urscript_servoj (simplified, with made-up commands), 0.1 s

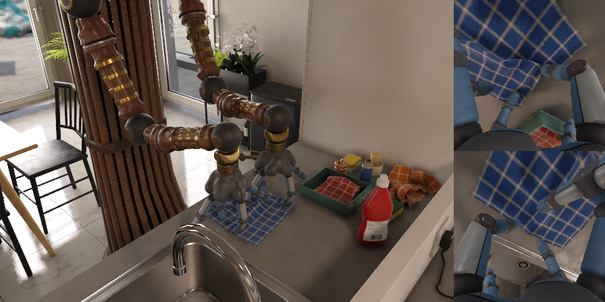R joints -10 18 15 92 -5 -110 12, 661 -265 944, 0 0 -100, 95 -32 0, 54, tips 0 -37 179, 146 0 157, 0 37 179, -142 0 161. L joints -31 31 8 70 -4 -101 9, 691 -57 929, -1 0 -100, -97 25 1, 69, tips 0 44 179, 146 0 158, 0 -45 179, -144 0 159. Torso joints 562. Base. Camera 1223 -991 1686, -54 69 -48, 80 60 -3
right: servoj([-0.1712, 0.3180, 0.2687, 1.6133, -0.0848, -1.9158, 0.2112])
right: rq_move(185)
right: set_thumb([0.000, -0.037, 0.179])
right: set_index([0.146, 0.000, 0.157])
right: set_middle([0.000, 0.037, 0.179])
right: set_ring([-0.142, 0.000, 0.161])
left: servoj([-0.5410, 0.5376, 0.1432, 1.2290, -0.0718, -1.7629, 0.1508])
left: rq_move(165)
left: set_thumb([0.000, 0.044, 0.179])
left: set_index([0.146, 0.000, 0.158])
left: set_middle([0.000, -0.045, 0.179])
left: set_ring([-0.144, 0.000, 0.159])
set_torso([0.562])
set_base([0.000, 0.000, 0.0000])

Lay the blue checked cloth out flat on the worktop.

right: servoj([-0.1753, 0.3209, 0.2747, 1.6150, -0.0867, -1.9208, 0.2441])
right: rq_move(203)
right: set_thumb([0.000, -0.032, 0.177])
right: set_index([0.145, 0.000, 0.159])
right: set_middle([0.000, 0.029, 0.177])
right: set_ring([-0.145, 0.000, 0.158])
left: servoj([-0.5403, 0.5365, 0.1431, 1.2262, -0.0721, -1.7567, 0.1503])
left: rq_move(152)
left: set_thumb([0.000, 0.053, 0.179])
left: set_middle([0.000, -0.047, 0.179])
left: set_ring([-0.146, 0.000, 0.158])
set_base([0.000, 0.000, 0.0001])
